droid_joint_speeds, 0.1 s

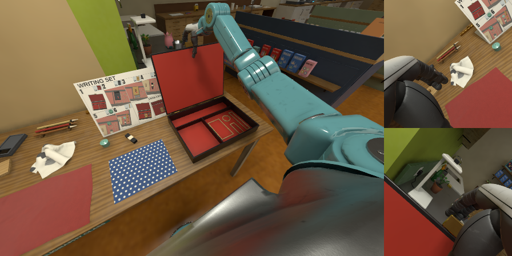R joints 84 31 -30 46 44 -58 -3, 747 -407 1173, 38 0 -93, 93 -1 38, 80, tips 15 -1 124, 21 95 125, 4 94 125. L joints 59 104 -25 138 92 -74 42, 347 362 1171, 0 0 -100, -100 0 0, 96, tips 15 12 123, 21 -106 124, 5 -107 126. Torso joints 339. Base. Head -32 49. Camera 124 -41 1392, 56 -35 -75, -52 -85 0

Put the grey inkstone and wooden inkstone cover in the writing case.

[0.03, -0.04, -0.01, -0.07, -0.01, 0.03, -0.02, 0.16, 0.000, 0.000, 0.000, 0.000, 0.000, 0.000, 0.000, 0.000, 0.000, 0.00, 0.00, 0.00, 0.00, 0.00, 0.00, 0.00, 0.00, 0.000, 0.000, 0.000, 0.000, 0.000, 0.000, 0.000, 0.000, 0.000, 0.000, 0.000, 0.000, 0.00, 0.00, 0.00]
